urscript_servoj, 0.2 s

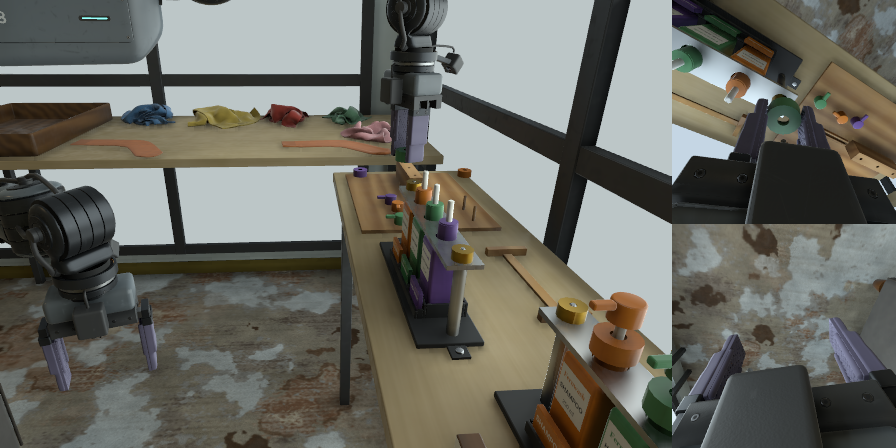R joints 7 -5 -37 91 0 -99 38, 391 24 751, 0 0 -100, 0 -100 0, 94. L joints 128 1 123 124 42 15 62, 314 498 981, 0 0 -100, -100 -4 0, 35. Torso joints 419. Base. Camera 938 128 1163, -85 34 -40, 37 93 1
servoj([0.1190, -0.0910, -0.6501, 1.5832, -0.0040, -1.7330, 0.6592]) # right
rq_move(0) # right
servoj([2.2355, 0.0184, 2.1524, 2.1600, 0.7407, 0.2704, 1.0856]) # left
rq_move(160) # left
set_torso([0.419])
set_base([0.000, 0.000, 0.0000])

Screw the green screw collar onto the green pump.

servoj([0.1184, -0.0912, -0.6491, 1.5813, -0.0041, -1.7306, 0.6584]) # right
servoj([2.2837, 0.0055, 2.2523, 2.0420, 0.6790, 0.3751, 1.5181]) # left
rq_move(176) # left
set_torso([0.420])
